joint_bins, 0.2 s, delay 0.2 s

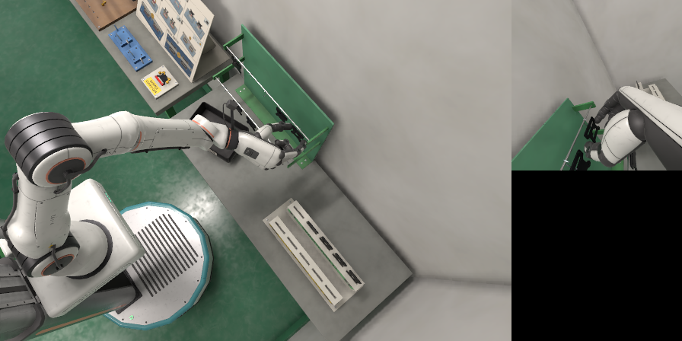R joints -3 31 116 77 -58 57, 767 -116 271, 89 -4 -45, -3 -100 2, 28, tips 21 32 177, 22 101 178, 9 62 105, -14 57 94, -30 55 85. Torso joints 578. Base. Camera 434 -340 1186, 18 22 -96, 79 -61 0

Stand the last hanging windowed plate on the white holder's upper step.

128 128 128 128 128 128 35 128 129 128 127 126 128 128 128 128 128 128 128 128 128 128 128 128 128 128
